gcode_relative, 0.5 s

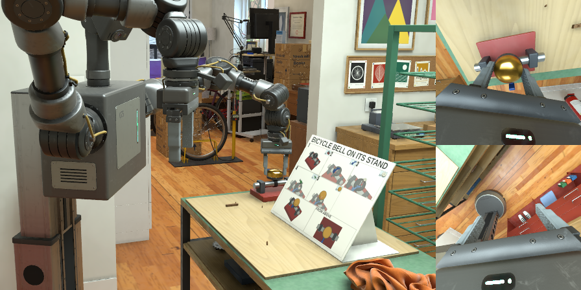R 367 -407 1253, 0 0 -100, 0 -100 0, 110. L 528 515 965, 0 0 -100, -99 -13 0, 59. Base. Camera 570 -1373 1477, -13 97 -22, 99 14 2

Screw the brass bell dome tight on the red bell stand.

T2 G91 G1 X-0.1 Y-0.2 Z0.9 A0.0 B0.0 C-7.5 S53.1
